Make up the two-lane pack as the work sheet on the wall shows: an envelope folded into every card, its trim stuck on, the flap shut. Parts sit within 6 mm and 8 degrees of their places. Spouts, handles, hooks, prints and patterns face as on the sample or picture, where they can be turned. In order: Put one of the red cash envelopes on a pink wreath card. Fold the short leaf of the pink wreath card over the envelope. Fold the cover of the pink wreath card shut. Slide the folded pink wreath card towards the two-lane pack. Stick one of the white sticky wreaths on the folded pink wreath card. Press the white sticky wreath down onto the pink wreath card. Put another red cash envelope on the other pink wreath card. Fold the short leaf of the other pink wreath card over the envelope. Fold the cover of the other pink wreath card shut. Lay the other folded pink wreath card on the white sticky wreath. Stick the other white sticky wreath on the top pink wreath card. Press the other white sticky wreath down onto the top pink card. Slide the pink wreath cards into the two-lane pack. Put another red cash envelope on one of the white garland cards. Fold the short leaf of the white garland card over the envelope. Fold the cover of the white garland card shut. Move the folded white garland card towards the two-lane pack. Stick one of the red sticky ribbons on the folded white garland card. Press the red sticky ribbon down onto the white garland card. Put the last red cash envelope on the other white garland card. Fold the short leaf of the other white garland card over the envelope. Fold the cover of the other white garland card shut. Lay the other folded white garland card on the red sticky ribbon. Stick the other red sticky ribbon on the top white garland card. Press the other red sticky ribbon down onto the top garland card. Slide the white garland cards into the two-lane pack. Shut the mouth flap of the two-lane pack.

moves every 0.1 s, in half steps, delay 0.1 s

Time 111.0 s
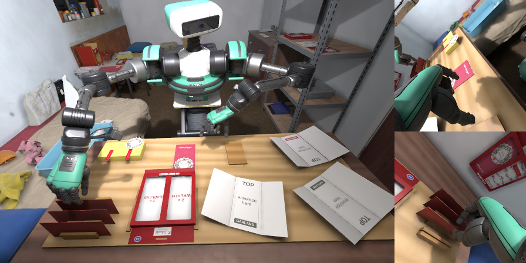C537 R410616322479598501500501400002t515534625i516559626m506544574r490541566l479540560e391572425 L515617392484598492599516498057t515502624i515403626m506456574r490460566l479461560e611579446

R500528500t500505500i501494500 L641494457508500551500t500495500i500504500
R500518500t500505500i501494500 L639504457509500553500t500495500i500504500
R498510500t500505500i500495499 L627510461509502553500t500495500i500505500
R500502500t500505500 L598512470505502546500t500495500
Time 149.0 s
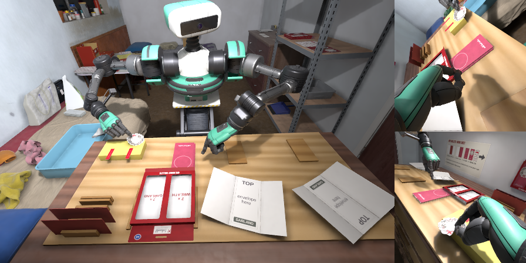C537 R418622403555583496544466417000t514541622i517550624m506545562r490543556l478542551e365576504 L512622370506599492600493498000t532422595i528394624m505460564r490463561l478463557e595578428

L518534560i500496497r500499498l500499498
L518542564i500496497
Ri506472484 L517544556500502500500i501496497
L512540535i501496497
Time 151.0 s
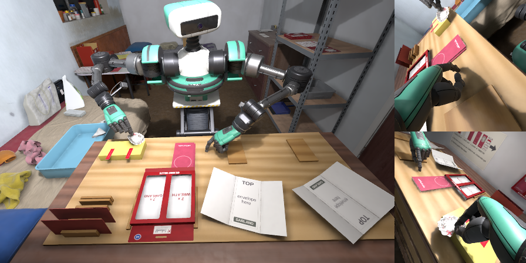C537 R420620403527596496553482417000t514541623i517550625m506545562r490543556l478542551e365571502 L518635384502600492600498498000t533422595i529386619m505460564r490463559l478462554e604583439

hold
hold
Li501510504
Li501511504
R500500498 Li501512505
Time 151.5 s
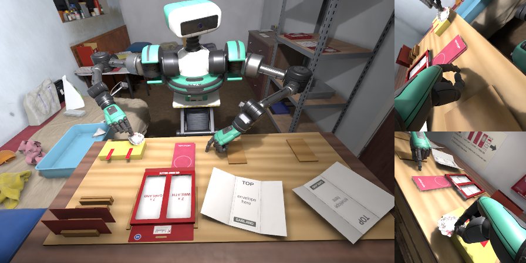C537 R420620403527596496553482417000t514541623i517550625m506545562r490543556l478542551e365571502 L518635384502600492600498498000t533422595i529387620m505460564r490463559l478462554e604583439

hold
hold
R500490498t506522490i505475487 L502512502i501510503
R500478498t506519493i504479490 L502504502i501510503e497488492
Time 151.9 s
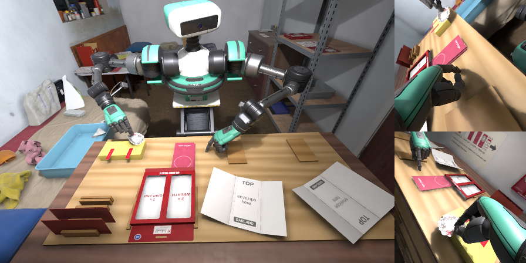C537 R420620403527596496553482417000t514541623i517550625m506545562r490543556l478542551e365571502 L518635384502600492600498498000t533422595i529388621m505460564r490463559l478462554e604583439

R505462495502502500500t505516494i503482492 L502490500
R516452489504506497500t505514495i503483493 L502476498i501510503
R547450474511518492500t505513495i503485493 L498464486i500509502
R575460460518528489500t504512496i502486494 L490460475i499498499
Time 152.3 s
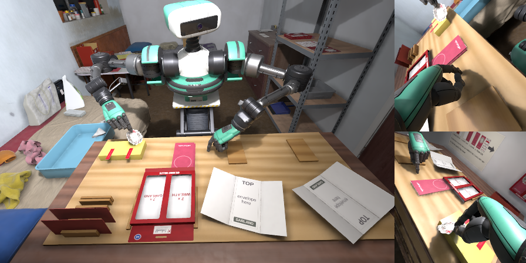C537 R422612401528596497550482415000t515540624i517550625m506545562r490543556l478542551e364571499 L518632384505600492600495497000t533422595i530398624m505460564r490463559l478462554e604580438

R598476444522538484500t504512496i502487495 L481462460i499493498
R606488430519546483500t504511496 L476466451i499492498
R606500426512550486500i502488495 L475468447i500495498
R600504427502552489500 L478472453
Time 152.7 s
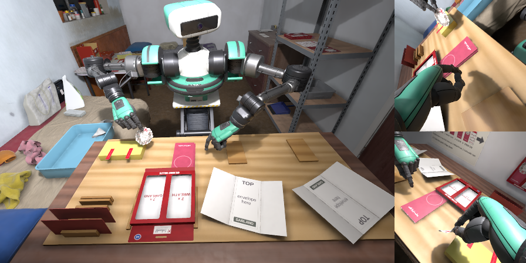C537 R439608392536593502528491405000t515539624i517550625m506545562r490543556l478542551e362572481 L515626377506600492600494497000t533422595i529392622m505460564r490463559l478462554e599579433

R591510437494548489500i502490496e529520378 L482478466
R584514446490542485500t504511497 L488484478
R572520456480524477500 L494492489
R560526468470504466500
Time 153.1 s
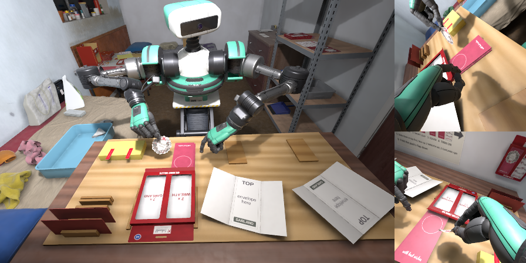C537 R460609377543589486494488401000t516540624i517550625m506545562r490543556l478542551e369578453 L511621369506599492600493497000t533422595i529390621m505460564r490463559l478462554e593578427

R547530488461488462500i501488495
R537532506459480460500
R528530520467480469500
R518524521478484477500
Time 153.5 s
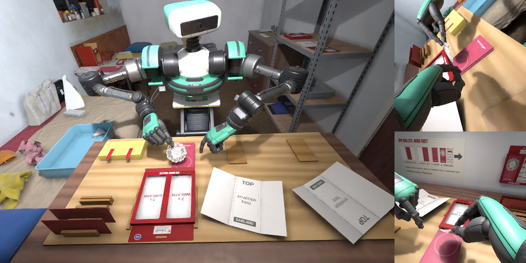C537 R470614374566570471495465406000t515540624i517550625m506545562r490543556l478542551e368585458 L511621369506599492600493497000t533422595i529390621m505460564r490463559l478462554e593578427

R508512515488492488500
hold
R500500502
hold
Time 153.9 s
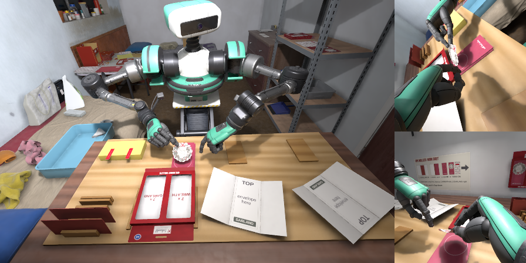C537 R472616377572562469497458409000t515540624i517550625m506545562r490543556l478542551e367588460 L511621369506599492600493497000t533422595i529390621m505460564r490463559l478462554e593578427

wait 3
L500500498
R500500502
hold
hold
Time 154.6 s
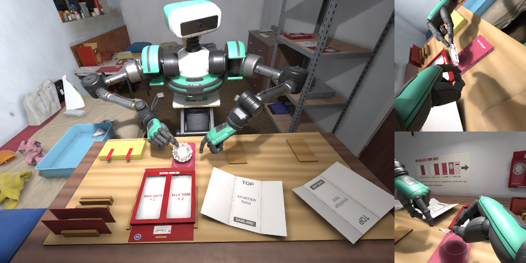C537 R472616377572562469497459409000t515540624i517550625m506545562r490543556l478542551e367588460 L511621369506599492600493497000t533422595i529390621m505460564r490462559l478462554e593578427

hold
R497502492505504495500
R493508483511508490500
R494518475512510488500
R496526476509508491500
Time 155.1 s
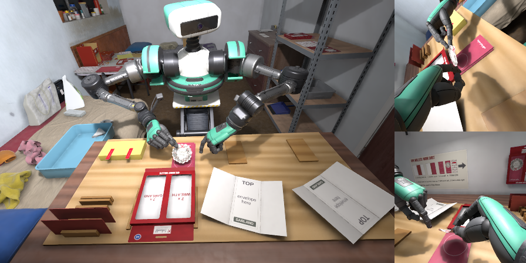C537 R471617374574560469491464407000t515540624i517550625m506545562r490543556l478542551e368589459 L511621369506599492600493497000t533422595i529390621m505460564r490463559l478462554e593578427

R498528488 L502500500
R499524504 L500500500
R499524516 L496500501
R497526519 L490502502
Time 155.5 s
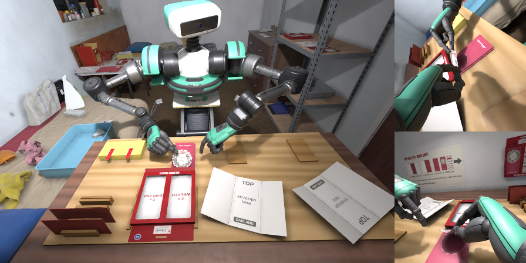C537 R471623374574559469489466407000t515540624i517550625m506545562r490543556l478542551e369592459 L511621369506599492600493497000t533422595i529390621m505460564r490463559l478462554e593578426

R497530517e499504508 L478508502e489496492
R498532514 L465514499
R499528508 L457514499
R499522506 L458516501500498502500
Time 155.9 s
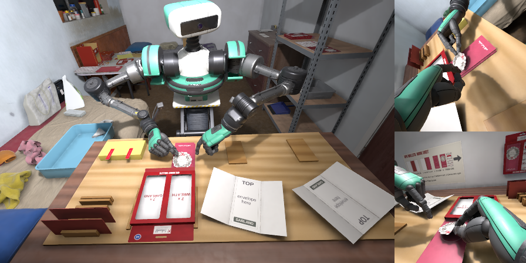C537 R470629376574559469489466407000t515540624i517550625m506545562r490543556l478542551e369593460 L505623369507599492600493497000t533422595i529390621m505460564r490463559l478462554e589578424

R498510502 L466512501
L476508502
hold
L496502501
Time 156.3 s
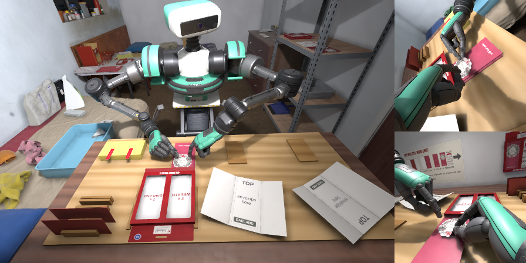C537 R470630377574559469489466407000t515540624i517550625m506545562r490543556l478542551e369594461 L500625369506600492600494498000t533422595i529390621m505460564r490463559l478462554e586579422

hold
hold
hold
L500502500
R502500500500502500500 L498508500
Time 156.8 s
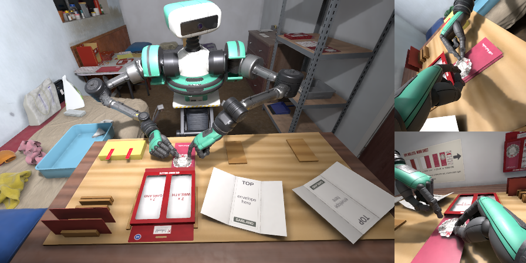C537 R470630377574559469489466407000t515540624i517550625m506545562r490543556l478542551e369594461 L500625369506600492600494498000t533422595i529390621m505460564r490463559l478462554e586579422

R504500499500504500500 L496518501
R504502499500504500500 L494524501
R502502500500504500500 L496526501
R502502500t503510496 L498522500
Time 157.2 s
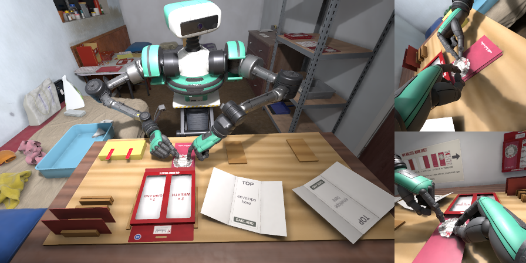C537 R470631376573559467486466407000t515540624i517550625m506545562r490543556l478542551e369595460 L499630369506600492600494498000t533422595i529390621m505460564r490463559l478462554e586581422

L502520500
L506518499
L508516499
R500500500 L506514499
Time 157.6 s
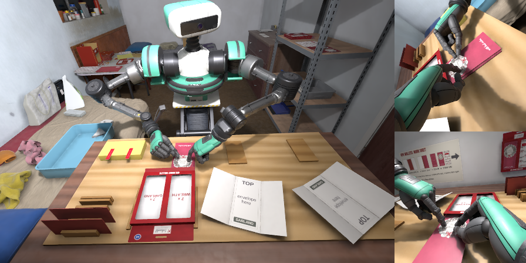C537 R471631376573559467486466407000t515539624i517550625m506545562r490543556l478542551e369595460 L499632369505600492600495498000t533422595i529388620m505460564r490463559l478462554e586583422

L504514499
hold
Li499503502
Li499504502
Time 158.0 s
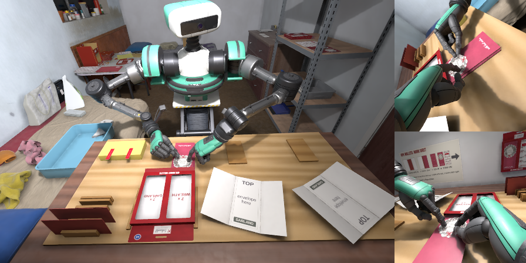C537 R471631376573559467486465407000t515539624i517550625m506545562r490543556l478542551e369595460 L500633369503600492600497498000t533422595i530386620m505460564r490463559l478462554e587583423

Li498505503
Rt501505498i501494498 Li498507503
R500498498t501500500i500499500
R499498496t500499500i500501500 Li498506502
